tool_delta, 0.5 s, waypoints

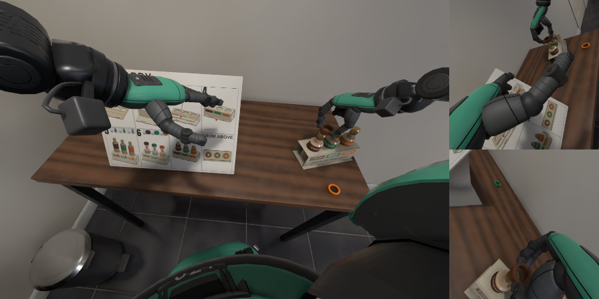R 317 335 341, -1 100 2, -47 -2 88, 28, tips 15 23 124, 24 66 126, 6 68 125, -10 43 56, -22 42 51. L -82 248 234, 10 99 9, -76 14 -63, 82, tips 116 -44 45, 27 -143 97, 3 -139 116, -7 -127 114, -17 -39 55. Base. Camera 488, 2 80 60, 100 -3 0

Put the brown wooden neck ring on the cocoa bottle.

R500500525500500500485t501515496i499492498m500494498r500500500l500500500 L500500500500500500499t500500499i500500500m496501501r504500499l500500500 B500500500
